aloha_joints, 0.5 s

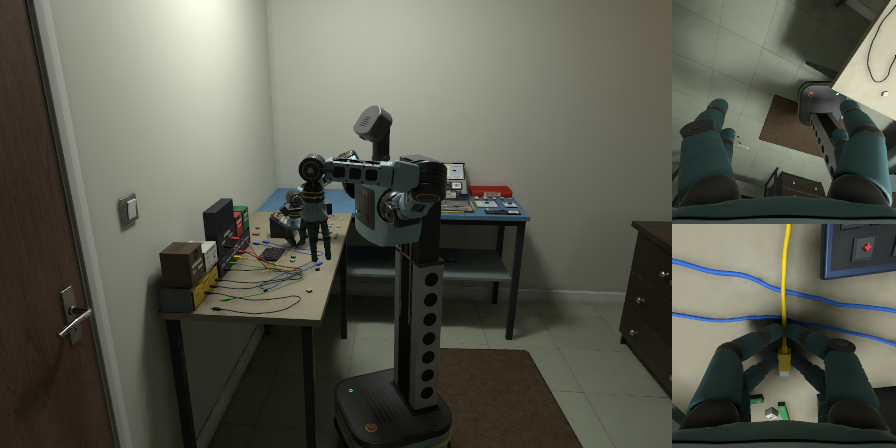R joints 71 113 -99 118 83 -63 40, 268 -509 815, -1 -1 -100, 83 -56 0, 1, tips 19 -8 130, 19 9 130, -19 13 131, -19 -13 131. L joints -6 121 22 103 124 -95 112, 411 365 1133, 0 0 -100, -1 -100 0, 112, tips 19 66 131, 19 -66 131, -19 -66 131, -19 66 131. Torso joints 671. Base. Camera 720 1536 1600, -29 -91 -31, -95 31 -1
[-0.101, 2.115, 0.377, 1.791, 2.159, -1.661, 1.947, 1.00, 0.019, 0.066, 0.131, 0.019, -0.066, 0.131, -0.019, -0.066, 0.131, -0.019, 0.066, 0.131, 1.230, 1.975, -1.729, 2.063, 1.442, -1.094, 0.706, 0.01, 0.019, -0.008, 0.130, 0.019, 0.009, 0.130, -0.019, 0.013, 0.131, -0.019, -0.013, 0.131, 0.671, 0.000, 0.000, 0.000]

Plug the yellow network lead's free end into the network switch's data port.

[-0.099, 2.113, 0.376, 1.792, 2.157, -1.661, 1.946, 1.00, 0.019, 0.066, 0.131, 0.019, -0.066, 0.131, -0.019, -0.066, 0.131, -0.019, 0.066, 0.131, 1.282, 2.073, -1.558, 2.133, 1.556, -1.281, 0.658, 0.00, 0.019, 0.021, 0.109, 0.019, -0.032, 0.094, -0.019, -0.033, 0.091, -0.019, 0.034, 0.091, 0.671, 0.000, 0.000, 0.000]
